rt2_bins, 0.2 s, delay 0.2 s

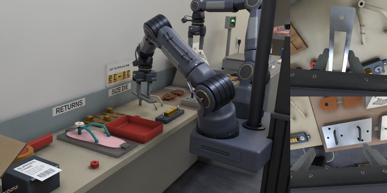R 443 -365 1102, 0 0 -100, 0 -100 0, 110. L 538 -35 890, 1 0 -100, -43 -90 0, 43. Camera -426 1311 1351, 56 -78 -27, -81 -59 4

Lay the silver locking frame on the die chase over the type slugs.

0 128 128 128 128 128 128 0 103 124 128 128 127 83 177
